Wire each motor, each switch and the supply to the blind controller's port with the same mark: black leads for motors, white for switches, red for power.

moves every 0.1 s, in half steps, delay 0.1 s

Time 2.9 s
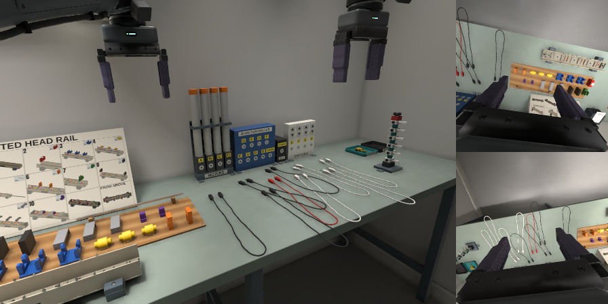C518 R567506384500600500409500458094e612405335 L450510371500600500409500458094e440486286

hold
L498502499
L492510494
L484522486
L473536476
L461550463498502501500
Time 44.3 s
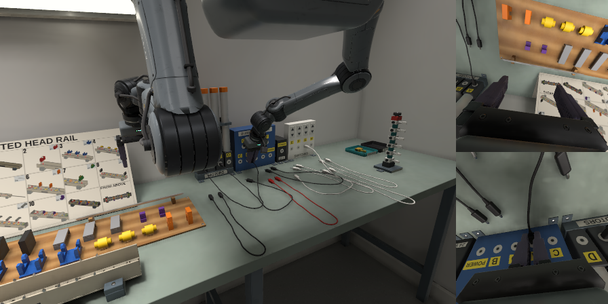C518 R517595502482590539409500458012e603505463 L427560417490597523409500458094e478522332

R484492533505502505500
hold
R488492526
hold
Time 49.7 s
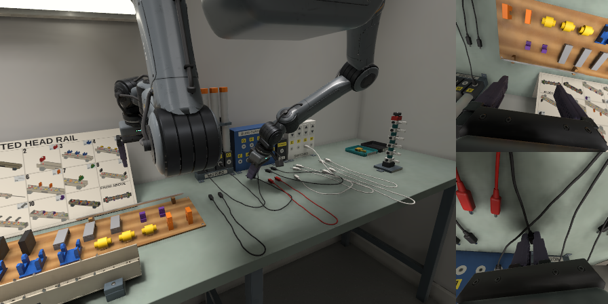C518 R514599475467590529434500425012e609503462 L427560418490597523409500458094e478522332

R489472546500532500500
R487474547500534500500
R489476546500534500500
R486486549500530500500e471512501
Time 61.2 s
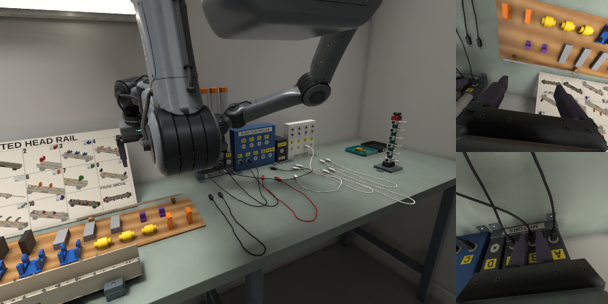C518 R474592483482590539409500458022e569514457 L427560418490597523409500458094e478522332

hold
R500498500
R503486495
R510476491
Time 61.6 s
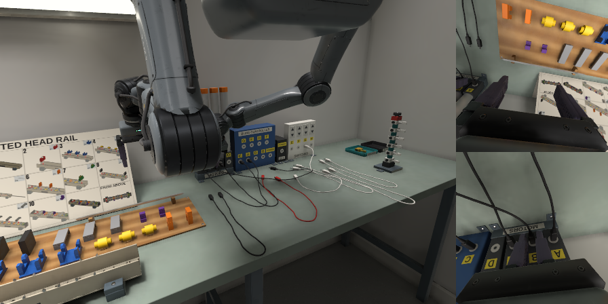C518 R474591483481590539409500458020e569514456 L427560418490597523409500458094e478522332

R531472494500498500500e539500506
R556476500500496500500e563496510
R580490514500492500500
R595502523500490500500
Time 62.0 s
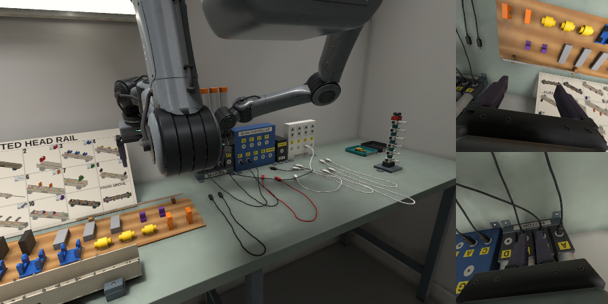C518 R485586483480590539411500455020e582514458 L427560418490597523409500458094e478522332

R600508526500490500500
R600508526500488500500
R600508526500488500500e589460516
R600508526500490500500e584454513
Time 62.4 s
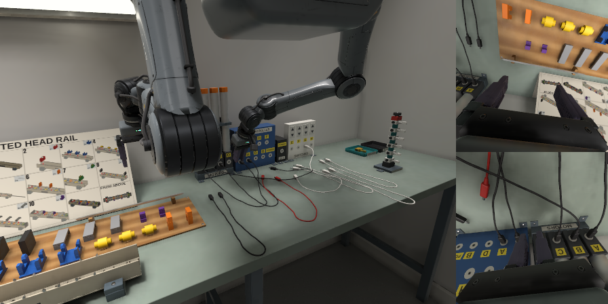C518 R508588488477590537415500447020e604507461 L427560418490597523409500458094e478522332

R598506528500490500500e580454506
R600508526499488498500e577452503
R600508526499488498500e572450500
R598508526500490500500e567448497
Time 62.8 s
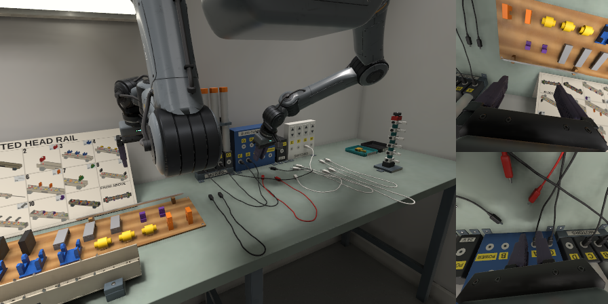C518 R530589494474590535420500440020e621496461 L427560418490597523409500458094e478522332

R589510524500492500500
R576512521500492500500
R545518515500494500500
R520524511
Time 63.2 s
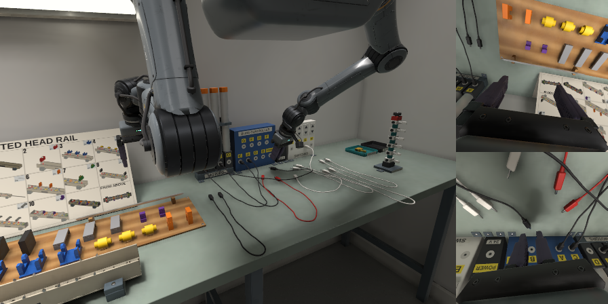C518 R546592499472590533424500435020e630489460 L427560418490597523409501458094e478522332

R505518505
R501506502500500500500
R500500500
hold
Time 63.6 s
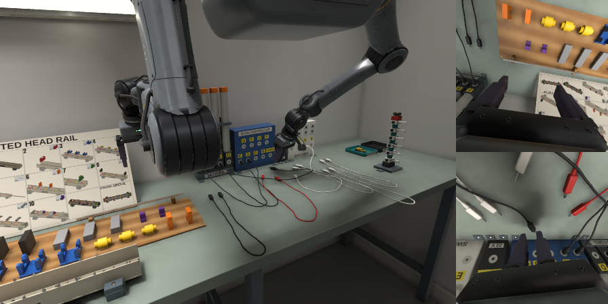C518 R547594500472590533424500435020e629489460 L427560418490597523409500458094e478522332

hold
hold
R499504502500492500500
R495512505500486500500
R492520510500478500500
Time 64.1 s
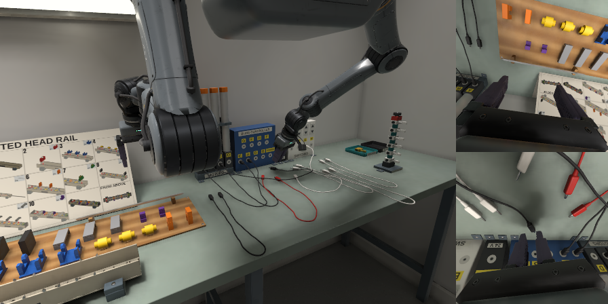C518 R546596500470590532427500431020e629490460 L427560418490597523409500458094e478522332

R492524510500472500500
R492528510500474500500
R494534508500478500500
R495532505500486500500
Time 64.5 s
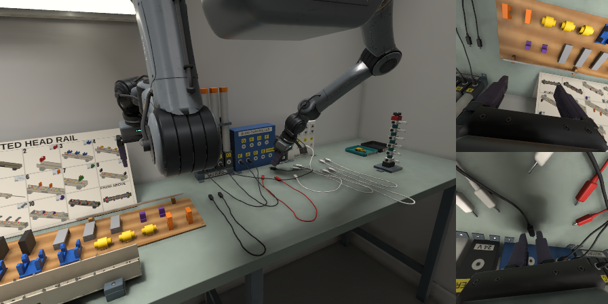C518 R544602502465590525442500418020e625492462 L427560418490597523409500458094e478522332

R499526502
R500516500
R502506499500500500500
R500500500
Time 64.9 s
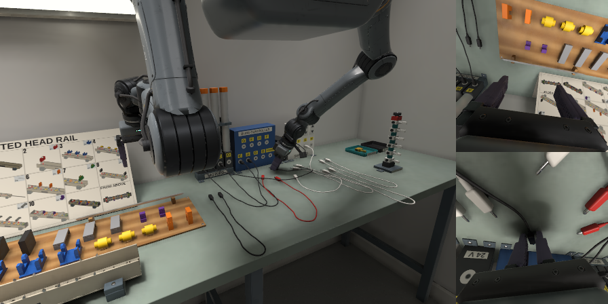C518 R544606503464590524444500417020e623494462 L427560418490597523409500458094e478522332

hold
hold
hold
R500500500500500500480
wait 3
